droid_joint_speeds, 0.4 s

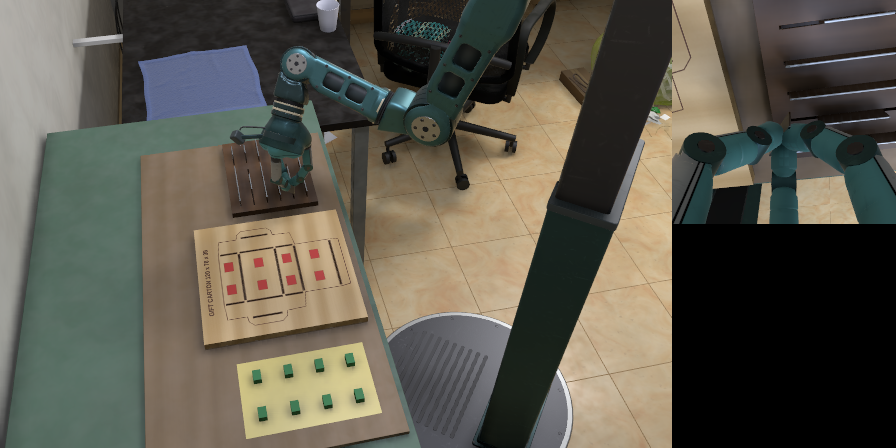R joints -4 11 95 41 -100 102, 436 98 78, 1 0 -100, 4 -100 0, 0, tips 0 -9 152, 6 3 151, -6 3 151. Torso joints 766. Base. Camera -134 980 1016, 33 -62 -71, -89 -46 0

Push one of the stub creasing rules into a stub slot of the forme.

[-0.42, 0.02, -0.05, 0.02, -0.16, -0.23, 0.89, 0.000, 0.000, 0.000, 0.002, -0.003, 0.001, -0.002, -0.003, 0.000, 0.000, 0.000, 0.000, 0.000]
